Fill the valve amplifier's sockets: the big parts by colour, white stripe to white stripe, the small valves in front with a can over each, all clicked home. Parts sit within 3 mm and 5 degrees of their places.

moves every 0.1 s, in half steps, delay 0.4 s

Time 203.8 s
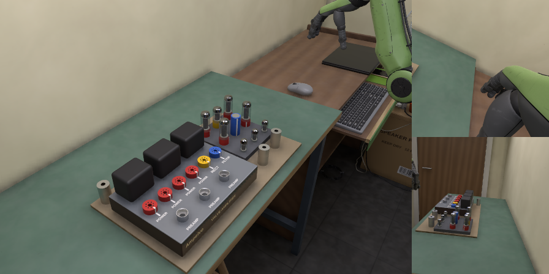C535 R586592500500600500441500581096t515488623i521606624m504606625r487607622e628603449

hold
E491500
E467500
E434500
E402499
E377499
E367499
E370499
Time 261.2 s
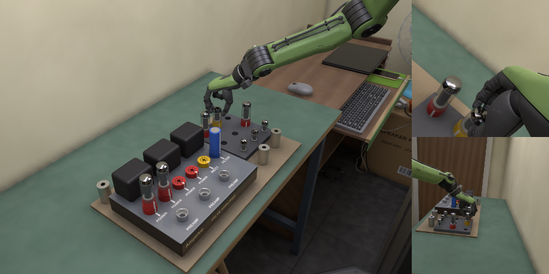C535 R503642482491599505412490547024t515526624i524565625m506564625r490540566e598567474

R510442471504498499500t501513497r500500497
R516438441506488498500t501514496
R509440422504484499500t501516496i498491498m500494498r500501497
R498444413502484499500t501517495m500493497r500501497
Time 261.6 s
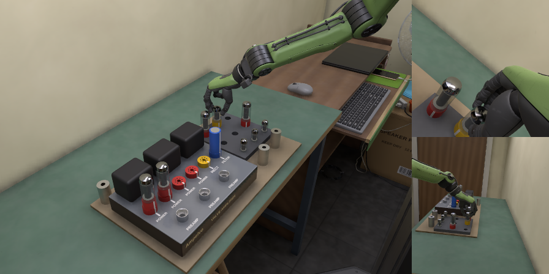C535 R503640482491599505413489548022t515528624i524565625m506564625r490540562e598567475

R484446412500484500500
R474446414499484503500r500501498
R467448416499484503500
R465450417499484503500
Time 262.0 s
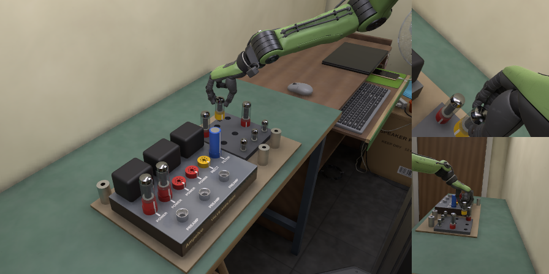C535 R505627472491599507410489542022t515528624i524565625m506564625r490541559e602565478

R463456413499482503500
R465464411497480503500
R473482405496478501500
R487502407495476498500
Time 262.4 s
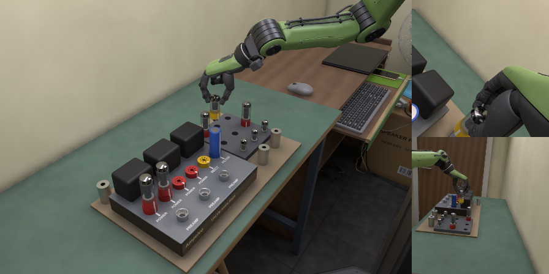C535 R500615454489599506406488531022t515528624i524565626m506564625r490542556e599571470

R498516422497478497500
R504520443499484496500
R504514471499490496500
hold
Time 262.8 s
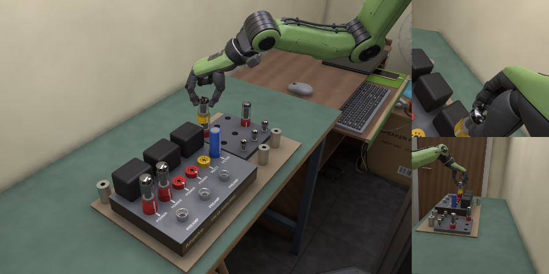C535 R493607435487599503402487517022t515528624i524565626m506564625r490542556e592578455

R501500497
hold
R502500499500500500500
R500500500
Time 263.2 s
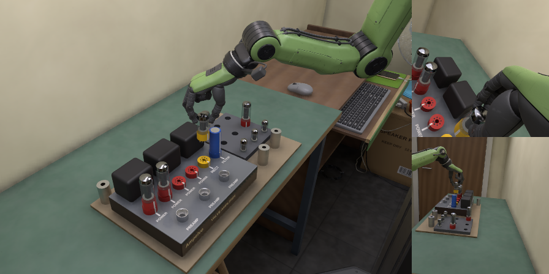C535 R493611422490599501401490506022t515528624i524565626m506564625r490542556e591581443

R500510500
R500528500499498498500
R502542499501496497500
R502546499
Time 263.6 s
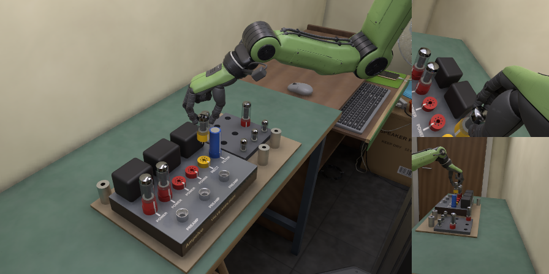C535 R493611422490599500401490505022t515528624i524565626m506564625r490542556e592581443

R500542500500498500500
R500534500500498500500
R500524500
R500516500
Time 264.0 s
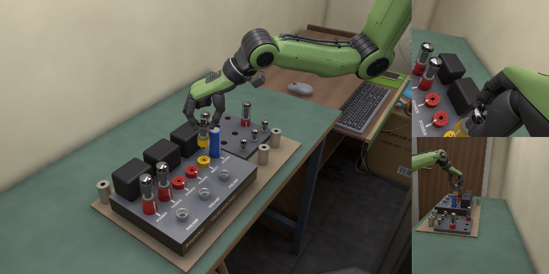C535 R493616422491600501401491504022t515528624i524565626m506564625r490542556e592581442

R502510499
R502510499501498502500
R500512500
R500516500
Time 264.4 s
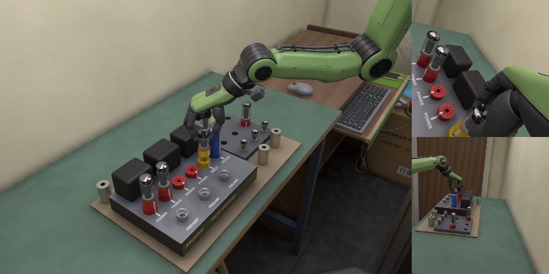C535 R493624422491600501400491502022t515528624i524565626m506564625r490542556e593582442

R499514498
hold
hold
hold
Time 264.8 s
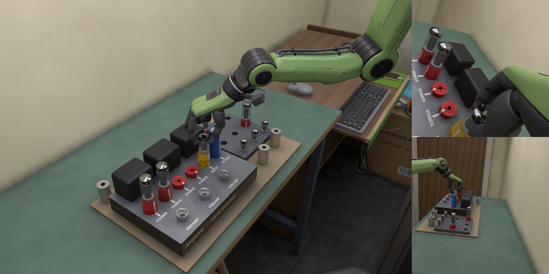C535 R494626422490600501400490501022t515528624i524565626m506564625r490542556e594582441

hold
R502514499500500500500t502525491i498486495m500489496r500501500
R503524501t504533487i498482493m499486494
R504532500501498497500t504533486
